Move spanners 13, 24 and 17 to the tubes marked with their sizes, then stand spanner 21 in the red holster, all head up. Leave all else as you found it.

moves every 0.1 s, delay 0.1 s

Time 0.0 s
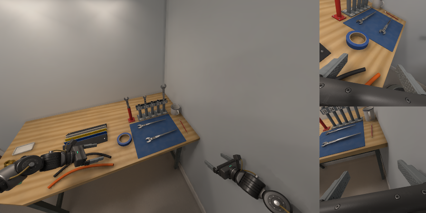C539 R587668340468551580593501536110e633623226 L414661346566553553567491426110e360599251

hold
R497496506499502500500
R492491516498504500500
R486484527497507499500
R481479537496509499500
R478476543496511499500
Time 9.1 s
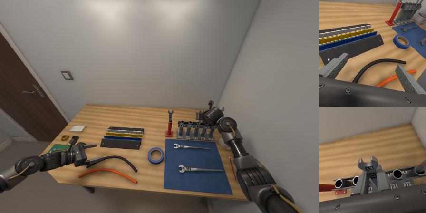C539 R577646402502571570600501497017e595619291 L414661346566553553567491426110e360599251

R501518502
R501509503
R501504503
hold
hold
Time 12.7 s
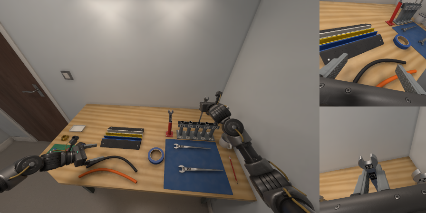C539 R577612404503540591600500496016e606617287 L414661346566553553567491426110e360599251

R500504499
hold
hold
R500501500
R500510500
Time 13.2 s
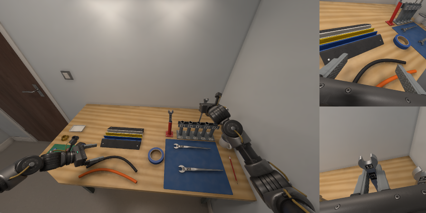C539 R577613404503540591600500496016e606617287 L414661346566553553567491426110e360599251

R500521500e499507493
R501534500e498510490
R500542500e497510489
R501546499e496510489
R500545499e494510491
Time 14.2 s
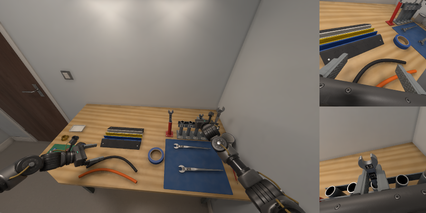C539 R577648404503540592600500496016e601625280 L414661346566553553567491426110e360599251

hold
hold
hold
R500499500500499500524
hold
hold
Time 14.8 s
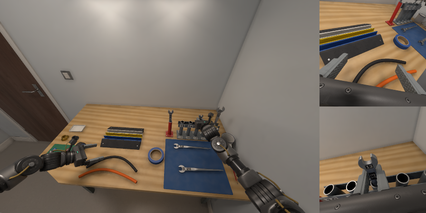C539 R577649404502540591600500497016e601625280 L414661346566553553567491426110e360599251

hold
hold
hold
hold
hold
R500500496
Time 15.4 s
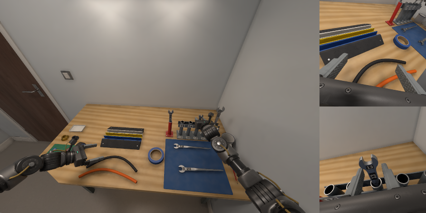C539 R577649404502540592600500497040e602625280 L414661346566553553567491426110e360599251

R500499490
R499497481
R499495473
R499494470
R499495473
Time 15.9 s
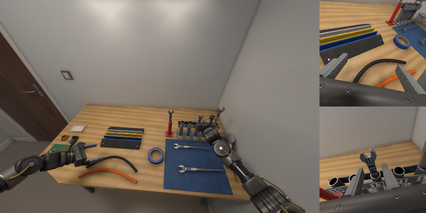C539 R577647395503540591600500497040e607628272 L414661346566553553567491426110e360599251

R499497482
R500498493
hold
R500500501
hold
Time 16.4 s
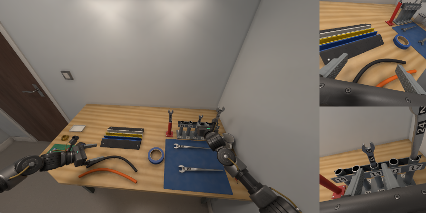C539 R577646389502540591600500497040e609629268 L414661346566553553567491426110e360599251

hold
R509496499497501500500e501499501
R518493499492502500500
R528489499487504500500
R536486498484504499503
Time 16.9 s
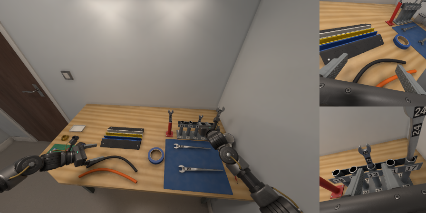C539 R582644388504547588600500495040e611627270 L414661346566553553567491426110e360599251

R539485498482504499500e497491519
R537485498482505500504e485492525
R531489501484504500500e480490529
R525492506487503499500e484487530
R519497515492502500500
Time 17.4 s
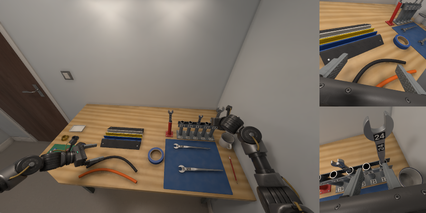C539 R601637388511570570599496488044e606621283 L414661346566553553567491426110e360599251

R514501524
R510504527
R506504525
R503503517
R501501509
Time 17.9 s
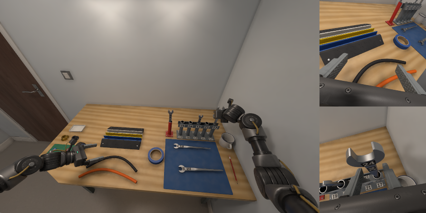C539 R606638400512574566599496487044e608611292 L414661346566553553567491426110e360599251

R500500503
hold
hold
R500500500500500500460
R500500500500500500460
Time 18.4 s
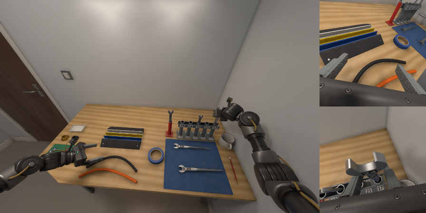C539 R607638402512574567599496487044e608611292 L414661346566553553567491426110e360599251

R500500500500500500460
R500500500500500500468
hold
hold
hold
hold
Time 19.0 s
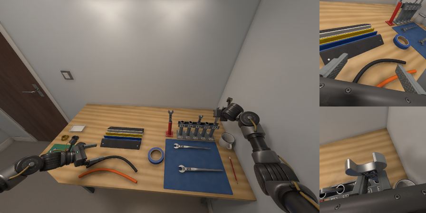C539 R607638402512574566599496487021e608611292 L414661346566553553567491426110e360599251

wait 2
R501488499
R501473498501500501500
R502455498502500502500e492494509
R501445496502500502500e486491515
R500441497502500502500e483485521
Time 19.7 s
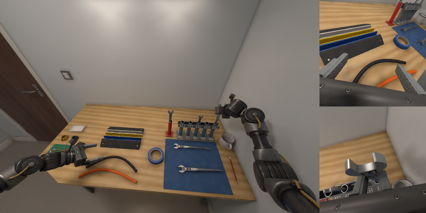C539 R607626401511573567599498487021e605609296 L414661346566553553567491426110e360599251

R500439499e480478526
R500441500e476473529
R496444499e470472529
R480457492501498500500e452485523
R462471484501497499500e436500512
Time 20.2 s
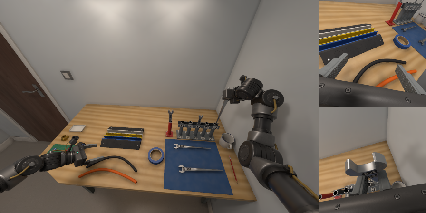C539 R606597400509572568599499487021e588597309 L414661346566553553567491426110e360599251

R450487479500496500500e433509503
R446495480500496500500e443511495
R444500486500496500500e458513491
R445502496500495500500e473510492
R451505513500495500500e498503499
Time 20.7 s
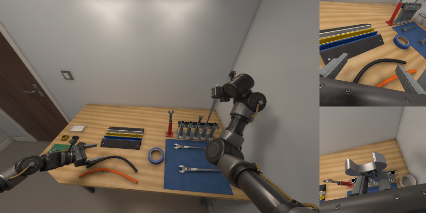C539 R580592392505573569600499494021e562603308 L414661346566553553567491426110e361599251

R458506527501495500500e521494505
R469506530501496500500e530489508
R481504523500497501500
R491501512
R497498503
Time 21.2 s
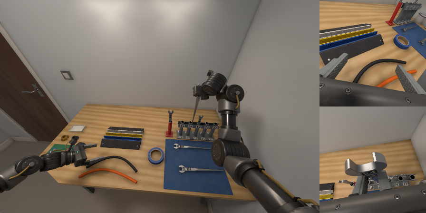C539 R562596403500573569600499501021e572598310 L414661346566553553567491426110e360599250

R499497499501499500500
hold
hold
R500503500
R499508499501500500500
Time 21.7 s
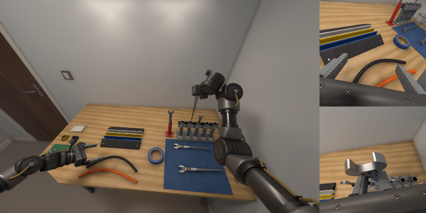C539 R562596404499572569600499502021e573599310 L414661346566553553567491426110e360599251

R500511499
R500513499
R501518498
R500524499
R500533499
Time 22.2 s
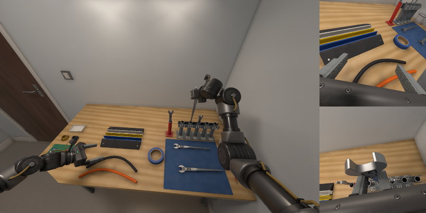C539 R562605404499572570600499502021e580604307 L414661346566553553567491426110e360599251

R500541499
R501545499
R501546499e520515484
R500541498
R500534498
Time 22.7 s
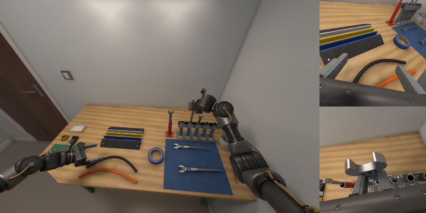C539 R562628404499572570600499502021e591611299 L414661346566553553567491426110e360599251

R500524499
R500515499
R500506499
hold
hold
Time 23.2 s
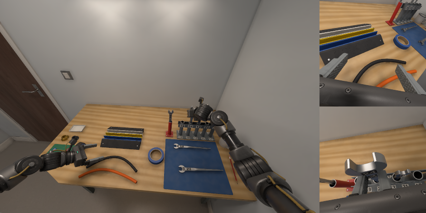C539 R562638404499572570600499502021e593612298 L414661346566553553567491426110e360599251

R499499499500500500524
hold
hold
hold
R501500496
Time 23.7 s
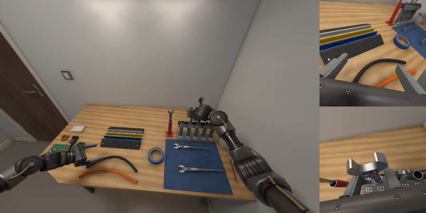C539 R562637404499572570600499502045e593612298 L414661346566553553567491426110e360599251

R501499490
R501497482
R500495473
R500494470e496520481
R500495473
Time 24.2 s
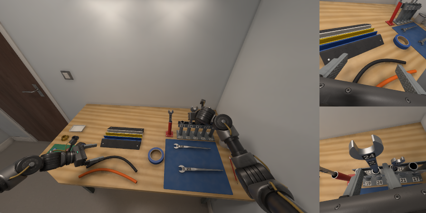C539 R562636393499571570600499502045e593619291 L414661346566553553567491426110e360599251

R500497482
R500499492
R500500499
hold
hold
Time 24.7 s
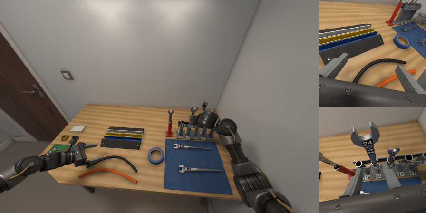C539 R562635388499572570600499502045e592622288 L414661346566553553567491426110e360599251

hold
R489502500
R476506502500501500500
R463509504499502500500
R453511505499502500497
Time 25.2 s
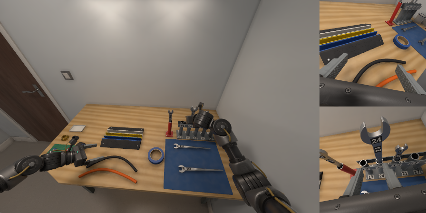C539 R555636389500572570600499501045e591621289 L414661346566553553567491426110e360599251

R448512505499502500500
R449513505499502500500
R453512507498502500500
R461511512499502500500
R474510520e474485515
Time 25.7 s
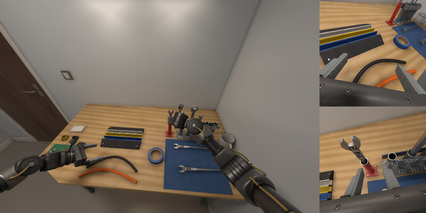C539 R528644393503574567600499496042e578612301 L414661346566553553567491426110e360599251

R489508526e479484514
R498506527
R501505525
R502503518
R502501510
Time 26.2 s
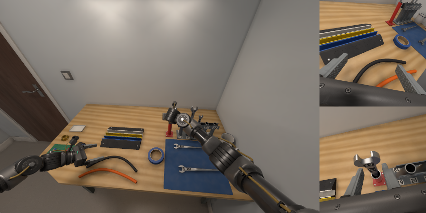C539 R524647406504574568600499496042e569604307 L414661346566553553567491426110e360599251

hold
hold
R501500500499500500460
R501500500499500500460
R500499500500500500460
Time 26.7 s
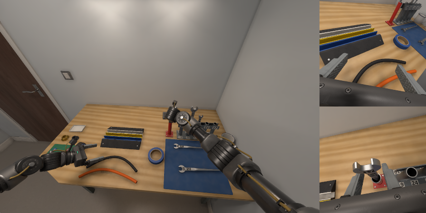C539 R525647407503574567600499496031e568603308 L414661346566553553567491426110e360599251

R500500500500500500469
hold
hold
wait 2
R500488499501500501500
R501475499502500501500
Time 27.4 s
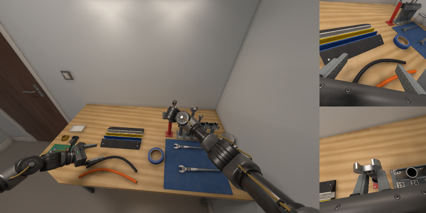C539 R525647407504574567600499496018e569603308 L414661346566553553567491426110e360599251

R501459498502500501500
R501448497502500501500
R500444497502500501500
R500444499e492492505
R499444500
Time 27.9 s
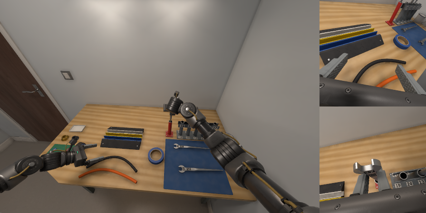C539 R525623406502572569600501496018e569600310 L414661346566553553567491426110e360599251

R502446499
R516457493501501500500
R533471487
R546485483500502500500
R552495481500503500500
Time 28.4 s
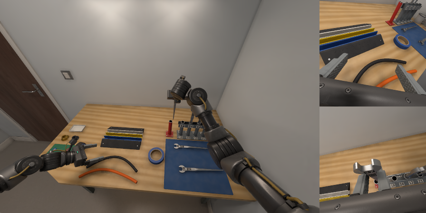C539 R535601402503571570600501495018e568601309 L414661346566553553567491426110e361599251

R553500481500503500500
R552501483
R553501486500502499500
R554502489500503499500
R555503494500503500500
